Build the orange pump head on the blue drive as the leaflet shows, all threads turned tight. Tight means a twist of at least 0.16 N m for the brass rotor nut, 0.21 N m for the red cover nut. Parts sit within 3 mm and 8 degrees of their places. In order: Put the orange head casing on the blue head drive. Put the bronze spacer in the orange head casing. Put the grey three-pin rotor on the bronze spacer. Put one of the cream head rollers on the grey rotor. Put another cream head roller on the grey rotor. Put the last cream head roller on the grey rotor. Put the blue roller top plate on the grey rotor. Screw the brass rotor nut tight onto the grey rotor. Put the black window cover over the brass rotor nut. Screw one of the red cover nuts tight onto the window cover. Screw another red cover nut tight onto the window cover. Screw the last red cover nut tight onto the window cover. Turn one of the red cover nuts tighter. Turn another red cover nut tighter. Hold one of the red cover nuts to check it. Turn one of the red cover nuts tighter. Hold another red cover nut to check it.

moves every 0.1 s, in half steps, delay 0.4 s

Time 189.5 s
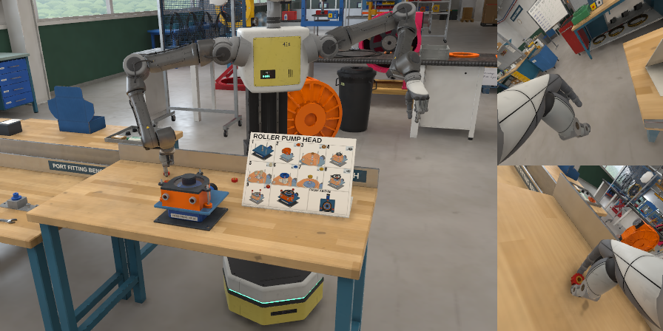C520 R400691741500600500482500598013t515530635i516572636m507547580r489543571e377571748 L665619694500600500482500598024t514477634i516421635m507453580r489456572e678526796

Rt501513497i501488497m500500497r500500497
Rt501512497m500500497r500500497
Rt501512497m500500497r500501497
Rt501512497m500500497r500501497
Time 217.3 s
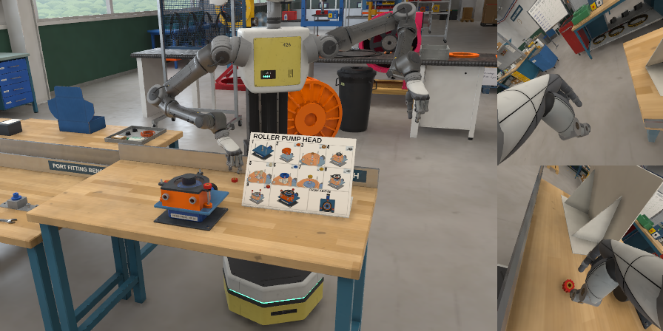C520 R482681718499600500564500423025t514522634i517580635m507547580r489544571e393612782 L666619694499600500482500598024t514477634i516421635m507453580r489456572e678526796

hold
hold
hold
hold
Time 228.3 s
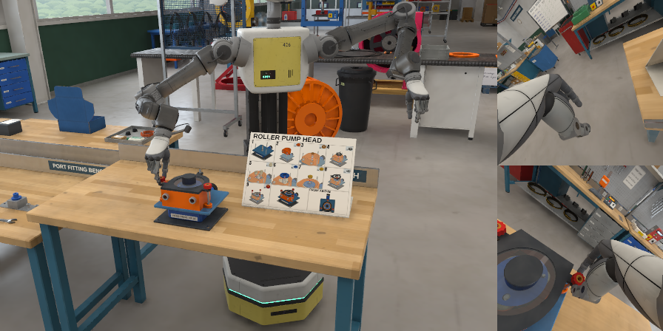C520 R418654634500600500467500406015t515530634i517574635m507549568r489547560e390603738 L665619694500600500482500598024t514477634i516421635m507453580r489456572e678526796

R490490530t500498500m499500507r500499506
R485486551i500501500m499499506r500499505
R492490554r500498504
R508494543i500493500r500499502e494500528
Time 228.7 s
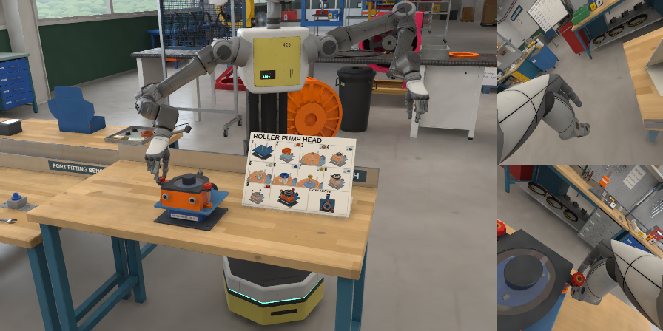C520 R418654634500600500467500406020t515526634i517576635m507548571r489546563e390603738 L665619694500600500482500598024t514477634i516421635m507453580r489456572e678526796

R528496526i501491500
R546498509i501493500
R549498484t500499501i500498500
R539500467i500501500m500500501
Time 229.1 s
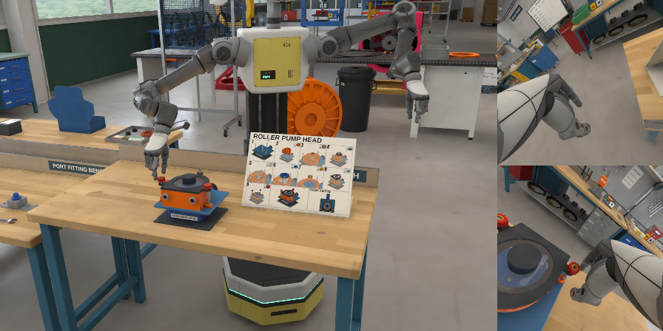C520 R416653642500600500467500406025t514524634i516584636m506547579r489544570e386599745 L665619694500600500482500598024t514477634i516421635m507453580r489456572e678525796

R511498461i500502500r500500501
R484498468e508506479
R466498489
R458498509
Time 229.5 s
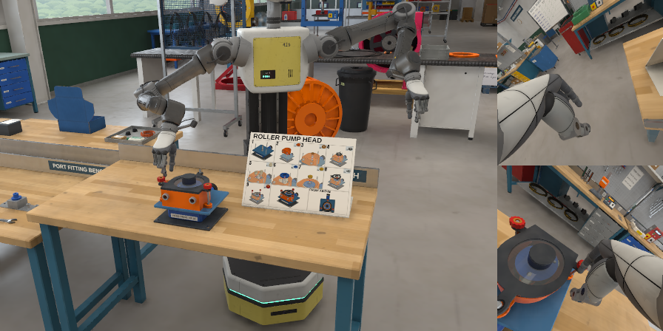C520 R424652644500600500467500406021t514524634i517576636m506547579r489544570e388602744 L665619694499600500482500598024t514477634i516421635m507453580r489456572e678526796

R458500523
R463504533i498496499
R481508538i498494499
R501508536i499493499
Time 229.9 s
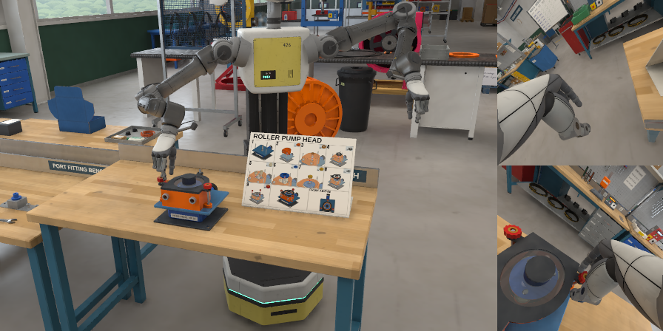C520 R423652637500600500467500406023t514523634i518579636m506547580r489544571e390603739 L665619694500600500482500598024t514477634i516421635m507453580r489456572e678525796

R524504525i500492499e504512508
R542500511501500498500i501494500e513520492
R552498487i501497500
R544500468
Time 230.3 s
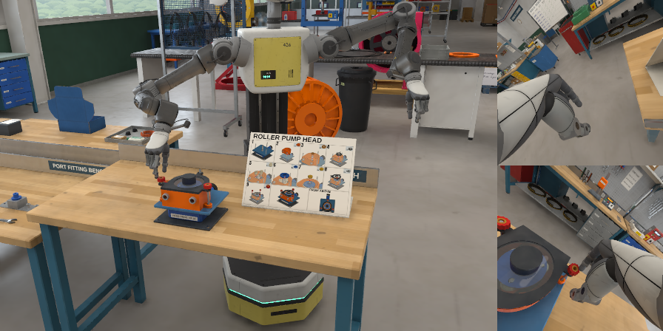C520 R416652642500600499467499406026t514523635i515583636m506547580r489544571e386599745 L665619694499600500482500598024t514477634i516421635m507453580r489456572e678525796

R513498462i500502500
R484498468
R464498488
R456498509e490492517
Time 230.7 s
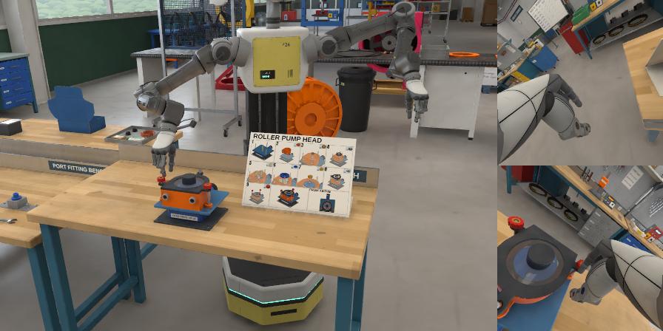C520 R423653644501600500466500406022t514523635i516576635m507546579r489544571e388603744 L665618694500600500482500598024t514477634i516421635m507453580r489456572e678526796

R458500523
R465504534
R483506540i499495500
R503508537i500493500
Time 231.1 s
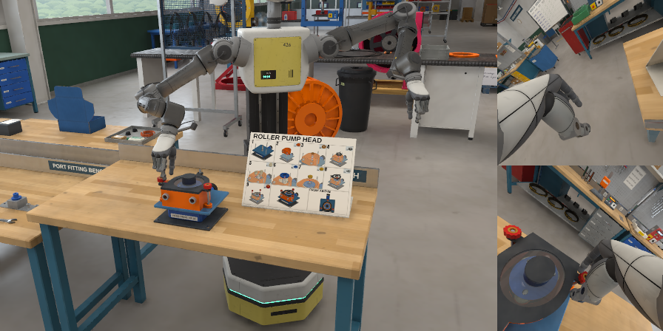C520 R423653636501600500467501406023t514523635i517578635m506547580r489544571e389602739 L666619694499600500482500598024t514477634i516421635m507453580r489456572e678525796

R525504523i500493500
R543502509i501495500e513518490
R548498486i501499500e521524468
R541498468i500502500e523522455
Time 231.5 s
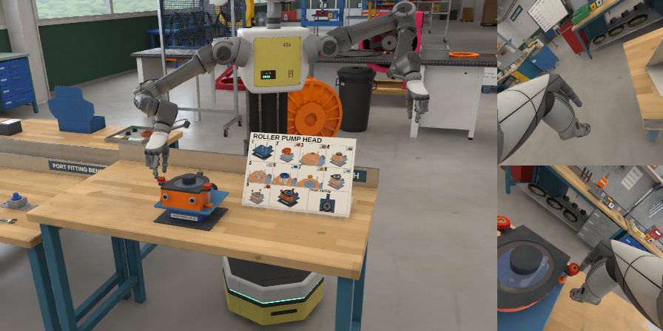C520 R416652642500600499467500406025t514523635i515582635m506547580r489544571e386600746 L665619694499600500482500598024t514477634i516421635m507453580r489456572e678525796

R513498462i500502500e517510460
R485498469i500502500e508500476
R464498491e496492499
R460498507
